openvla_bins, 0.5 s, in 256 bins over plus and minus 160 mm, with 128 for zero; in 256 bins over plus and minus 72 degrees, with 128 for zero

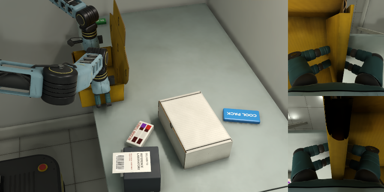R -158 25 1445, 1 71 70, -23 -68 69, 3, tips 19 -10 107, 19 9 106, -19 9 106, -19 -10 107. L -214 -143 1599, 1 73 68, -24 -66 71, 17, tips 19 16 107, 19 -18 107, -19 -18 107, -19 15 106. Base. Camera 1003, -1 -73 -68

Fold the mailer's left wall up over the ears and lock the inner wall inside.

128 128 128 128 128 128 0 128 128 128 128 128 128 128 128 128 128 128 128 127 126 130 126 128 128 2 128 126 127 128 131 126 128 130 126 128 126 127 128 128 128
